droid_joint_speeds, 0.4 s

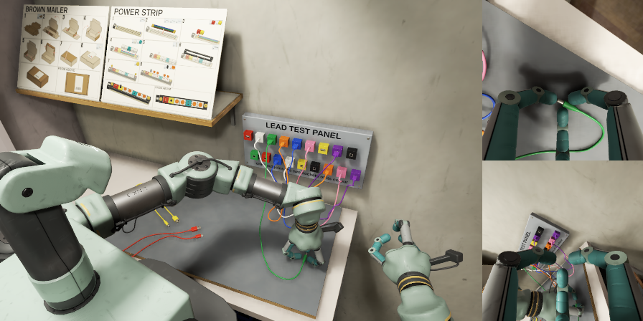R joints 66 76 -85 116 -29 -20 -61, 584 -312 204, 90 42 -12, -11 -5 -99, 22, tips 0 -19 133, 16 9 133, -17 9 132. L joints 89 -10 -110 59 -113 84 -63, 556 -107 15, 12 2 -99, -33 -94 -6, 20, tips 0 18 132, 16 -9 132, -16 -9 132. Torso joints 326. Base. Camera -53 -350 799, 66 50 -56, 57 -82 -6

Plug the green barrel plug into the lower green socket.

[0.01, 0.00, -0.01, 0.00, 0.02, 0.00, -0.01, 0.84, 0.000, 0.000, 0.000, 0.000, 0.000, 0.000, 0.000, 0.000, 0.000, 0.00, 0.00, 0.00, -0.01, 0.00, 0.00, -0.01, 0.92, 0.000, -0.012, 0.000, -0.009, 0.005, 0.000, 0.008, 0.005, -0.001, 0.000, 0.000, 0.000, 0.000]
